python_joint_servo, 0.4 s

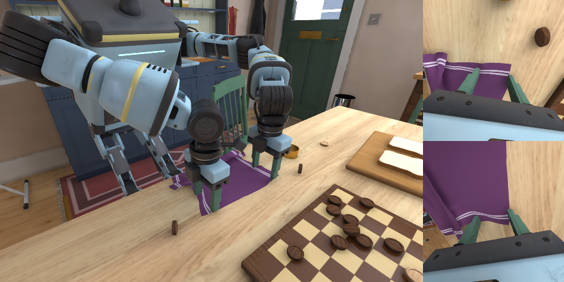R joints 129 15 -123 73 -70 64 -32, 591 -110 17, -3 1 -100, 99 -13 -3, 60. L joints 120 10 -108 58 -81 76 -51, 626 91 19, -2 2 -100, 99 -14 -2, 60. Torso joints 360. Base. Camera 882 -373 388, -63 61 -48, 70 71 -1
right.servo_j([2.245, 0.261, -2.140, 1.271, -1.222, 1.125, -0.555])
right.gripper.move(0.060)
left.servo_j([2.087, 0.182, -1.884, 1.020, -1.414, 1.320, -0.895])
left.gripper.move(0.060)
torso.move(0.360)
base.move(0.000, 0.000, 0.000)

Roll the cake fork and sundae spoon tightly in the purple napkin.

right.servo_j([2.226, 0.253, -2.144, 1.255, -1.230, 1.113, -0.558])
left.servo_j([2.065, 0.172, -1.884, 0.990, -1.414, 1.310, -0.914])
